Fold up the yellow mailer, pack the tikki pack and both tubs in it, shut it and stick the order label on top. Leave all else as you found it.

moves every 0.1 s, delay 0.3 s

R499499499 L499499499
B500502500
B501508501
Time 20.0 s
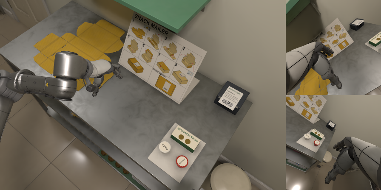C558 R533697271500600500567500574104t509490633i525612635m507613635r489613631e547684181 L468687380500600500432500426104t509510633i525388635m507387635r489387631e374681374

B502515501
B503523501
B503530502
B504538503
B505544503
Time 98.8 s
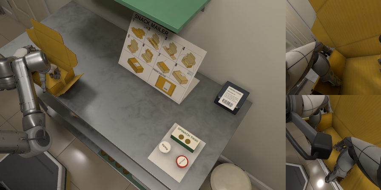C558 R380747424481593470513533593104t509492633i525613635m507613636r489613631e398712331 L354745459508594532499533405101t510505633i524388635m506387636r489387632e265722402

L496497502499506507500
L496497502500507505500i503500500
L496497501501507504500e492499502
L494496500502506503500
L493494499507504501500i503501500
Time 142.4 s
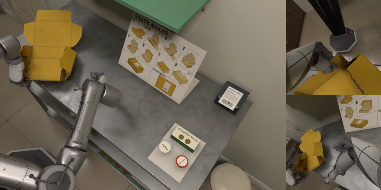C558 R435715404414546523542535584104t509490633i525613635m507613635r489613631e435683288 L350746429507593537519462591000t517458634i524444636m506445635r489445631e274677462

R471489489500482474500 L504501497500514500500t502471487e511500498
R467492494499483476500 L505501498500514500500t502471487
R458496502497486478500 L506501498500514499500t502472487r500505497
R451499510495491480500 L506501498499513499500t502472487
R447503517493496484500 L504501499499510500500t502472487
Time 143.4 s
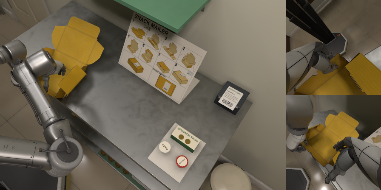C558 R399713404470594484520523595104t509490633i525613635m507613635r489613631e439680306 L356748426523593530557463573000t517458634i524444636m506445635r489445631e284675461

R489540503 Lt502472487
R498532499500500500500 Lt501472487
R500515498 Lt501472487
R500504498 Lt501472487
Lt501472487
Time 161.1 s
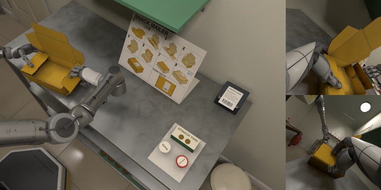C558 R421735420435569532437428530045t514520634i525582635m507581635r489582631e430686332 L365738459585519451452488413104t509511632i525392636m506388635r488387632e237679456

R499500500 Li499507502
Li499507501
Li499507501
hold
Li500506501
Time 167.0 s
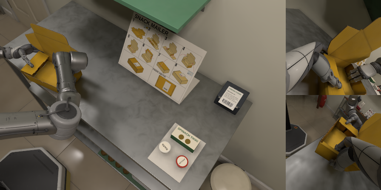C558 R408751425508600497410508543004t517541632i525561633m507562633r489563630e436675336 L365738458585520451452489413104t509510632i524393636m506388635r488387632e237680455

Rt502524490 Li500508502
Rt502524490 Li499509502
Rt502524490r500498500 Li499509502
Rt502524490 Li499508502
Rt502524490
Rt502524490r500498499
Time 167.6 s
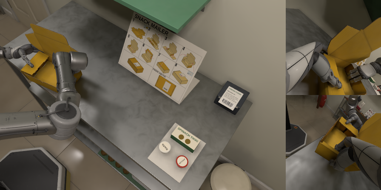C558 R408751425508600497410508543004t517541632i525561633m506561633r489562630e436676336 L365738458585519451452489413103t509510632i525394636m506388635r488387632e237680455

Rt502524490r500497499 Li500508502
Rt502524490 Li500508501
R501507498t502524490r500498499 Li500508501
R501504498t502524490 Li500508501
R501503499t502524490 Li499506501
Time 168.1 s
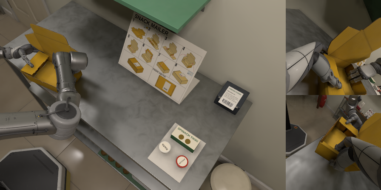C558 R408751425508600497410508543004t517541632i525561633m506561633r489561630e436676336 L365738459585519451452489413104t509511632i524392636m506388635r488387632e237680455

R501503499t502524490m500495498 Li499505501
Rt502524490 Li499504501
R500503499t502524490 Li499503500
Rt502524490 Li499502500
Rt501518493i498492497m500496498r500498500 Li499502500
R500504499t501514495i499494498m500497499r500499500 Li499501500
R500505499t500511497i499496499m500498500
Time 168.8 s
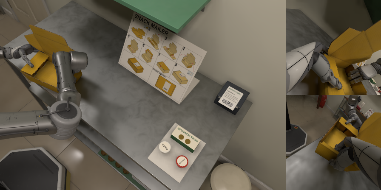C558 R409751425508600496410508543004t517542632i525561634m506562634r489562631e436675336 L365738459585519452453489413104t509512632i525392636m506388635r488387632e237680455

R501506499t500509497i500497499m500499499 Li499500500
Rt500507498m500499500 Li500499500
Rt500506498i500498500
Rt500505499
Rt500505499i499498500m500499500 Li500501500
Rt500505499r499500500
Rt500506498i500497499
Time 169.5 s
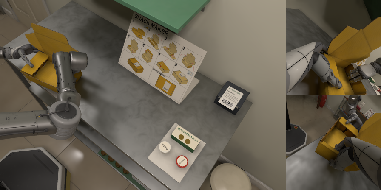C558 R409751425508600496410509543006t517541633i525562634m506563634r489562631e436676336 L364738458585519451452489413104t509510633i525388635m506388635r488387632e237680455

Rt500506498
Rt500506498r501500500 Li500499500
hold
Rt500505499
Rt500505499 Li500501500
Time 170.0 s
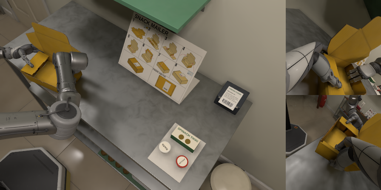C558 R409751425508600496410509543006t517540633i525562634m506563634r488563631e436676336 L364738458585519451452489413104t509509633i525389635m506388635r488387632e237680455

Rt500505499
Rt501506498m500498499
Rt502515494i499492497m500496498r500499500 Li500501500
Rt503525489i498487495m500493497r500497499 Li500502500
Rt503526488i497486494m500492497 Li500501501
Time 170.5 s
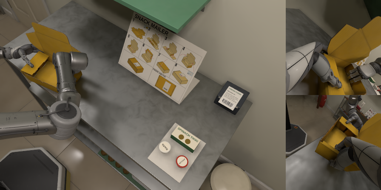C558 R409751425508600496410509543006t517540633i525562634m506563634r489563631e436676336 L364738458585519451452489413104t509509633i525388635m506388635r488387632e237680455

Rt503526488r500497499 Li500499500
Rt503526488i498486494 L500503498i500499500
Rt503526489 L501496500i500499500
Rt503525489 L500492503504504505500
R500502498t503526488 L498491506501509515500
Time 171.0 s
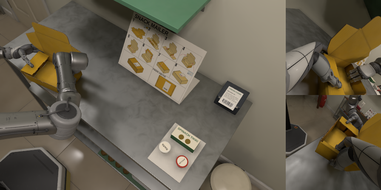C558 R409752425508600496410509543004t517542633i523562634m507562634r489562631e436676336 L364738458585520451452489413104t509509633i525388635m506388635r488387632e237680455

Rt503526488 L495491510499516518500t500500501
Rt503526488 L493492513496522514500t499503500
Rt503526488 L486494517493522511500t499504499e491514491
Rt503526488 L475495521492518509500e492519489
Rt503526488 L467494523490510507500e491508494
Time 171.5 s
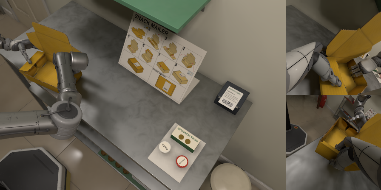C558 R409752425507600496410508543004t517542633i525562634m507562634r489562631e436676336 L363735461570534437441478422103t509507634i525387635m506388635r488387632e242663466

Rt503526488 L462493524490501507500t500499500i500501500r500501500e486495498
Rt503526488 L457487517495499505500e476484498
Rt503526488 L452478506501502502500i500501500m500501500e466477495
Rt503526488 L462475493510508500500t500499501i500502501r500502500e470474496
Rt503526488 L481477483520515499500t500494502i500505501m500502500r500505500e484474501
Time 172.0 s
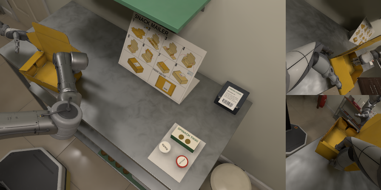C558 R409752425508600496410508543004t517542633i525561634m507562634r489562631e436676335 L347732472551530420432457440104t509510633i525388635m506387635r488387632e235666463

Rt503526488 L495479478525519499500t500499500i500504500m500502500r500501500e494474505
Rt503526488 L499480477527520499500t500498500m500505500r500503500e496474505
Rt503526488 L500480476527520498500t500498499i500502499m500505500r500504500e498474505
Rt503526488 L499481475526520498500t500498500i500502500m500501500r500505500e498475504
Rt503526488 L499482475525520499500t500488501i500507501m500503500r500504500e499479503
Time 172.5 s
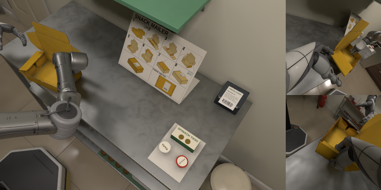C558 R408752425508600496410509543004t517542633i525561634m507562634r489562631e436676336 L333722467537551422421472445098t509506634i525394636m506389635r488391632e222650462

Rt503526488 L500482475525520499500t500498500i500503500r500501500e498486501
Rt503526488 L507486474523521498500t500497500i500503500m500505500r500503500e506494504
Rt504526488 L515491472521524498500t500499500m500501500r500505500
Rt504526488 L521496471518527499500t500488501i500506501m500504500
Rt504526488 L525498471516529500500t500500499i500502500m500502500r500501500
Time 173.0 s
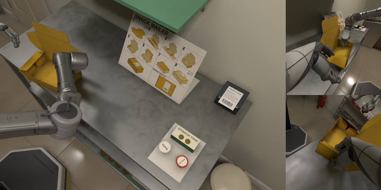C558 R408752425508600496410508543004t517542633i525562634m507562634r489562631e436676336 L331713456513584447405496470085t511498635i525399636m506395635r488396632e219637463

Rt504526488 L526499471515529500500t500500499i500503500m500505500r500502500
Rt504526488 L526499471515529500500t499501499i500500499m500502500r500504500
Rt504526488 L526499471515528500500t500488500i500506500m500505500
Rt504526488 L526499470515528500500t500499500i500501500m500502500r500501500
Rt504526488 L525499470515529500500t500498500i500503500m500505500r500503500
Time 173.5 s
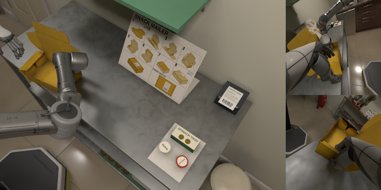C558 R408752425508600496410508543004t517542633i525562634m507562634r489562631e436676336 L343712440495598479403500526078t511496634i525403636m506401635r488401632e234641470

Rt504526488 L524500470515529500500t500499500m500501500r500505500
Rt504526488 L528502471515528499500t500501500i500499500r500500499
Rt504526488 L534505471514528497500t500498500i500502500m500503500r500501500
Rt504526488 L540510473511527494500i500502500m500501500r500502500e558504494
Rt504526488 L545515476508525492500t500490500i500506500m500503500r500504500e553509490
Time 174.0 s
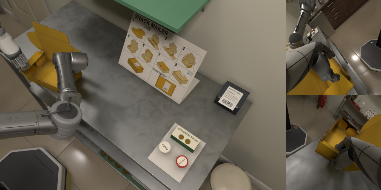C558 R408752425508600496410508543004t517542633i525562634m507562634r489562631e436676336 L356712426493599512431486571068t512490634i524407635m506405635r489407631e262645474

Rt504526488 L548518478506524491500t500499500i500501500r500501500e549513486
Rt504526488 L548518478505524490500t500499500i500501500m500501500r500502500e547513483
Rt504526488 L548519479505523490500t500496500i500504500m500503500e544511481
Rt504526488 L547521480506522490500t500501500i500501500m500502500e542511479
Rt504526488 L538526484504517492500m500502500e533515479
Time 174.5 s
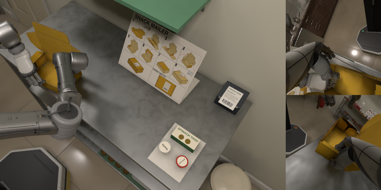C558 R408752425507600496410508543004t517542633i525562634m507562634r489562631e436676336 L381720414515595528469478592060t513486634i524410635m506408635r489409631e293649470

Rt504526488 L524533489502509495500t500503500m500502500e520520482
Rt504526488 L511526495500503497500
L502511498500501498500m500501500
L499501500
hold
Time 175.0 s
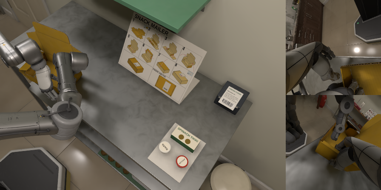C558 R409752425507600496410508543004t517542633i525562634m507562634r489562631e436676336 L401734405534590527495473596059t512487634i524411635m506411635r489411631e313656459

hold
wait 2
L497500501
hold
hold
L498499500
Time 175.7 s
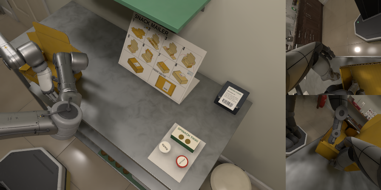C558 R409752425507600496410508543004t517542633i525562634m507562634r489562631e436676336 L402735405536589527495473596059t512487634i524411635m506412635r489411631e314658458

hold
hold
L499503499
L498508498500501500500
R500503499 L498510499
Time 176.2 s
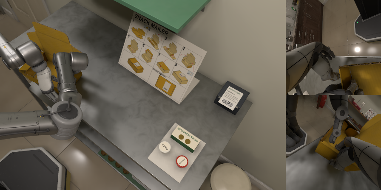C558 R409752425507600496410508543004t517542633i525562634m507562634r489562631e436676336 L401735405536589527495473596059t512487634i524411635m506412635r489411631e313658458

R500504499 L498509500
R500505499 L499509500
R500506499t505526488r500498500 L499511500
L499511502t501496500
hold
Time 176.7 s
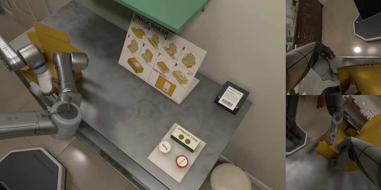C558 R409752425507600497410508543004t517542633i525562634m507562634r489562631e436676336 L401738405536589527496473596061t512488634i524411635m506412635r489411631e313660457

Lt501491500
Lt502490500
R500506499 Lt502489501
hold
Lt502488501
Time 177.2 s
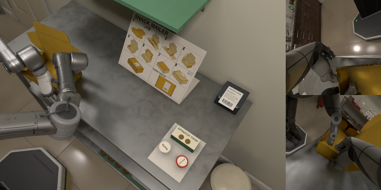C558 R409752425508600497410508543004t517542633i525561634m507562634r489562631e435676336 L401740404537588529495471595065t512492633i524411635m506412635r489411631e313661457

Lt502487500
R500505499t504520491i499490496m499494497 Lt502486500
R500504499t504516494i499493498m499495498r500499500 L500508501t502485500
R500503499t503513496i499494499m499497499
Rt503511497i499496499 Lt503484500
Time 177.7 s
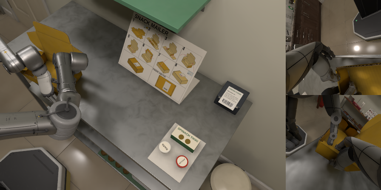C558 R409752425508600497410508543004t517542633i525561634m507562634r489562631e435676336 L401740405537588529495470595064t512491634i524411635m506412635r489411631e313661457

Rt503509497m500498499r500499500
Rt503508497i499497498 Lt503483499
Rt503507498i500497499m500499500
Rt503507498 Lt503482499
Rt503506499i500497500 L499509500
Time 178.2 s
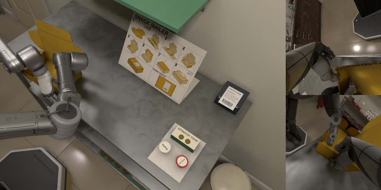C558 R409752425508600496410508543005t517541633i525562635m506562634r489562632e436676336 L401740405537588529495470595063t512490634i524411635m506412635r489411631e313661457

Rt503506498i499498499 L500511499t503482499
Rt502506498 L500512499
Rt502506498 L500513500t503481499
Rt502506499 L499513500t503480499
Rt502506499i500498500
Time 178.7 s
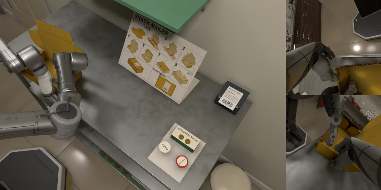C558 R409752425508600496410509543006t517540633i525562635m506563635r489562632e436676336 L401740405538588530495470595062t512489634i524411635m506412635r489411631e313661456

Rt502506499 Lt504479498
Rt502506498
Rt502506498 Lt504478498
hold
Rt503507498i500501500m501500500r500498499
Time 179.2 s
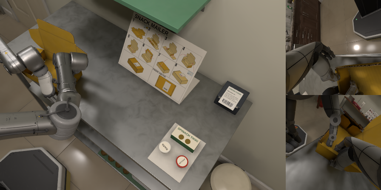C558 R409752425508600496410509543007t517540634i524562634m506562635r489562632e435676336 L402740404538587530495469595062t512490634i524411635m506412635r489411631e314661456

L499500499t501493499
L496499499t501497500
L494498500t500499500
L494497501t500502500
L494495502t499504500
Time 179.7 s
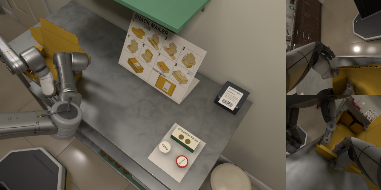C558 R409752425507600496410508543007t517538634i524561634m506562634r489561631e436676336 L401743405536589528495472596047t515474633i524411635m506412635r489411631e313663456

L493493502t499506501
Ri500499500r500499500 L493491502t499508501
L494488502t499508500
L496485501
L497484501
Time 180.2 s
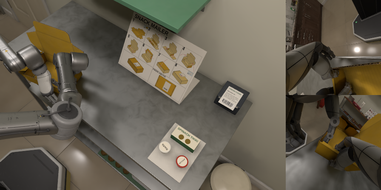C558 R409752425508600496410508543007t517540633i524563634m507563635r489562631e436676336 L398741406536589527496473596051t514479634i524411635m506412635r489411631e310662458

L497486500
L497492501
L498498500
hold
hold
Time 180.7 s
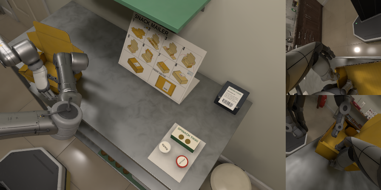C558 R409752425508600496410508543007t517540633i524562634m507563635r489562632e436676336 L397734407536589527496473596059t513486634i524411635m506412635r489411631e309657461

Le500506498
Le492523495
Le487537490
Le486543485
Le488543481
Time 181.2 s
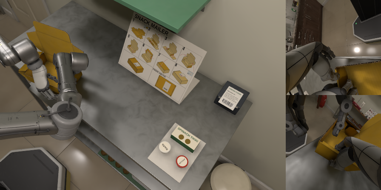C558 R409752425508600496410508543007t517540633i524562634m507563635r489562632e436676336 L396734407536589527496473596059t513486634i524411635m506412635r489411631e308658461

Le490543477
Le492539475
Le496525482
hold
hold
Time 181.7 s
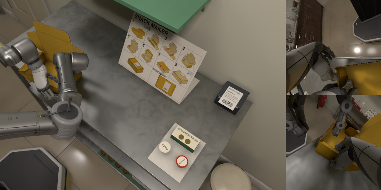C558 R409752425508600496410508543007t517540633i525562634m507563635r489562632e436676336 L396734407536590526496474596059t513486634i524411635m506412635r489411631e301679453

hold
Rt502508497i500497499r500498499 L486479507499498500500i500501500
Rt503518493i499492497m499496499r500496499 L472461515497496501500t500499500m500501500r500501500
Rt505527488i498486494m499493497r500495498 L465462523492489504500
Rt505528487 L464473529488482508500t500498500i500501500m500502500r500502500
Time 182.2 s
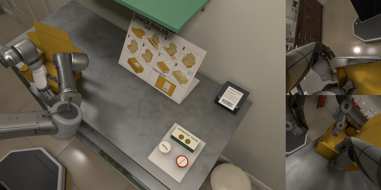C558 R409752425508600496410508543007t517540633i525562634m507563635r489562632e436676336 L396733407536590526496473596059t513486634i524411635m506412635r489411631e300686448

Rt505528487 L465479532485478510500t500496500i500502500m500501500
Rt505527488 L466482532484476510500t500492500i500505500m500502500r500502500e460497510
Rt505527488i498486495 L464486533483476507500t500500501i501500500m501500500
Rt505527488 L460491535482477503500t500497500i500502500m500503500r500502500
L457499538481478497500t500502500m500502500
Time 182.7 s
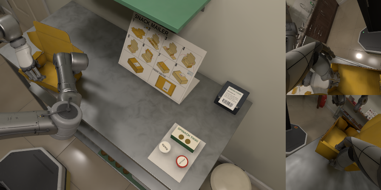C558 R409752425508600496410508543004t517541633i525561634m506562634r489562631e436676336 L377717421519597517470490595054t513483634i524413635m506413635r489413631e283680458

L454506540481479491500t500499500i500502500
L452510539482480487500t500501500m500501500r500502500
L451511539483480486500t500499500i500502500m500502500
L452512538483480486500t500497500m500501500r500502500e440511464
L456515536483480485500t500492499i500504499m500502499r500502500
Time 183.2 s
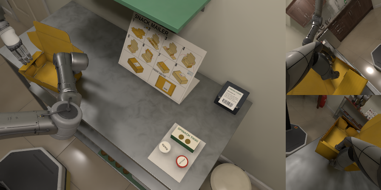C558 R409752425507600496410508543004t517541633i525561634m506562635r489562631e436676336 L355716440522597490436522573049t513481634i525416636m506416635r489415631e249682457

L473525527484483484500t500499500i500501500m500501500
Rt505528487i498486494m500494498 L493534515486488484500m500501500
L512537503489493486500
L522533494493498489500
L518519493497500494500
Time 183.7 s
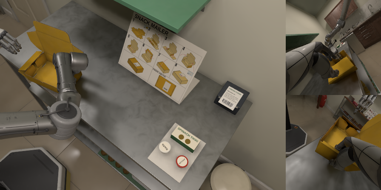C558 R408752425508600496410509543004t517541633i525561634m506562635r489562631e436676336 L337725457554580474429560537043t514477634i525419635m506418635r489418631e220690438

L506506496500500498500
hold
L499499499
hold
hold
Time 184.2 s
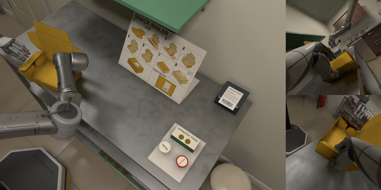C558 R408752426507600496410508543004t517541633i526561634m506562635r489561631e436676336 L344736456565569470437572529045t514479634i525419636m506418635r489418631e230703429

L501499499
hold
L501499499
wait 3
L509505495500500499500
L518509492499501499500
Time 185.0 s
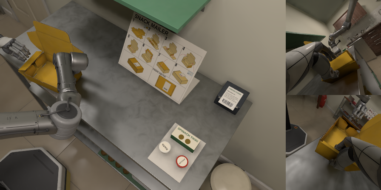C558 R408752426507600496410508543004t517541633i526561634m506562635r489562631e436676336 L344736456565569470437572529045t514479634i525419636m506418635r489418631e230703429

L522503490500501500500
Rt506528486i496485493m500495498r500497499 L523495490502500502500t500501500
L524495488503500507500e509494514
L523500488505500511500i500501500m500501500r500501500
L514506491508500515500t500495500i500503500r500505500
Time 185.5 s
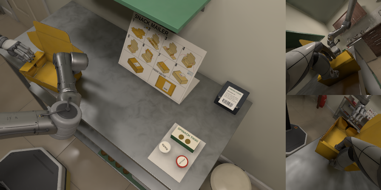C558 R408752426507600496410508543004t517541633i526561634m506562635r489562631e436676336 L352737453565569469437572529045t514480634i525419636m506418635r489418631e235705429

L505512494509500518500t501491499i500504499m500502500r500506500
L501514495509500520500t501492499m500501500
L501513496510500520500t500493499i500504500m500502500r500503500
L503510496510500520500t500496500i500504500m500502500r500502500
L504509497510500520500t499498500m500502500r500503500
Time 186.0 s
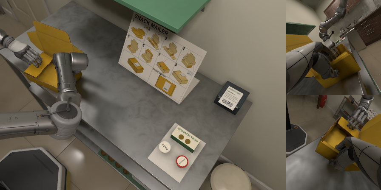C558 R408752425508600496410508543004t517542633i523561634m506562635r489562631e436676336 L358741449548585477423553536041t514477634i525421635m506420635r489422631e238700438

L504510497510500520500t499496500i500504500m500503500r500503500
L505510497510500519500t499494499i500504500m500503500r500503500
L504509497509500516500t500492498i500505499m500504499
L502507498506500512500t500490498i499505499m500504499r500503500
L500503499503500507500t500490498
